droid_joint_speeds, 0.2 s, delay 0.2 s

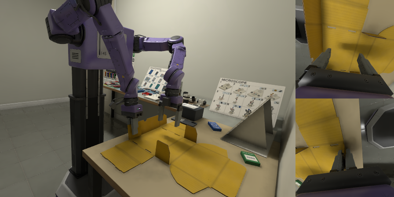R joints 111 7 30 114 -100 -40 38, 408 -95 785, 21 -2 -98, -97 9 -21, 12. L joints 95 14 58 84 -64 -66 -11, 514 28 837, 4 -5 -100, 100 -8 5, 84. Torso joints 781. Base. Camera 829 -576 1106, -58 78 -25, 78 61 9

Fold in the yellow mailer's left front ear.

[0.00, -0.01, 0.01, 0.00, 0.01, 0.00, 0.00, 1.00, 0.37, 0.34, -0.33, 1.21, -1.05, 0.06, 1.12, 0.31, -0.001, 0.000, 0.000, 0.00]
